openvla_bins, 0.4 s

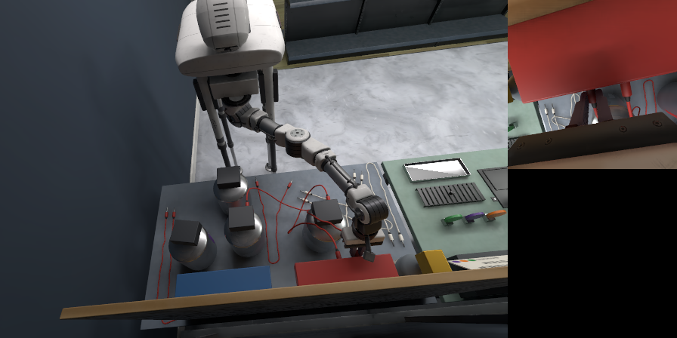R 337 274 782, 11 74 67, -99 12 4, 15. Base. Camera 1910, -9 -53 -84

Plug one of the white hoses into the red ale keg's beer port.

128 128 128 128 128 128 69 128 128 128
